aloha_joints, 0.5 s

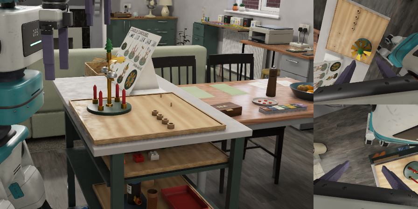R joints -34 134 75 130 -44 88 -102, 259 -160 1123, 0 0 -100, 0 100 0, 128. L joints 149 59 -102 111 -46 114 22, 298 274 1217, 1 -1 -100, -59 -81 0, 78. Torso joints 364. Camera 568 -1217 1357, -3 96 -29, 100 4 3
[2.605, 1.028, -1.781, 1.934, -0.807, 1.988, 0.392, 0.61, -0.589, 2.340, 1.315, 2.261, -0.759, 1.540, -1.786, 1.00, 0.364]

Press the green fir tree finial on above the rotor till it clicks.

[2.677, 1.026, -1.799, 1.956, -0.736, 2.007, 0.428, 0.70, -0.589, 2.340, 1.315, 2.261, -0.760, 1.539, -1.786, 1.00, 0.364]
